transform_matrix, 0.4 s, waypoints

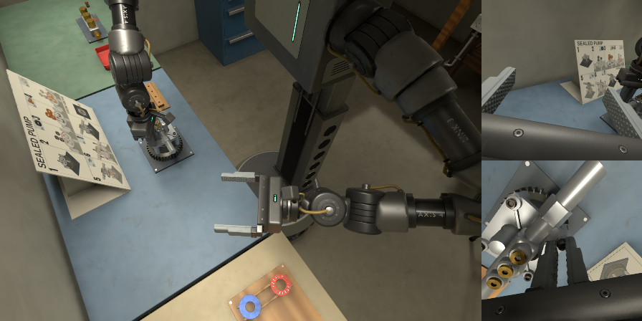R 530 -42 118, 0 0 -100, 50 86 0, 12. L 457 332 304, 84 -54 -7, -55 -84 -5, 110. Base. Camera 553 571 868, -26 -47 -84, -88 48 1
right matrix: -0.865 0.502 -0.004 0.530 0.502 0.865 -0.002 -0.042 0.003 -0.004 -1.000 0.118; gripper: 0.012
left matrix: 0.030 -0.546 0.837 0.457 -0.082 -0.836 -0.542 0.332 0.996 -0.053 -0.070 0.304; gripper: 0.110
base: 0.000 0.000 0.000

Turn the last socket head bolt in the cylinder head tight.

right matrix: -0.925 0.380 -0.003 0.531 0.380 0.925 -0.002 -0.041 0.002 -0.003 -1.000 0.119; gripper: 0.000
left matrix: 0.030 -0.546 0.837 0.457 -0.083 -0.836 -0.542 0.332 0.996 -0.053 -0.070 0.304
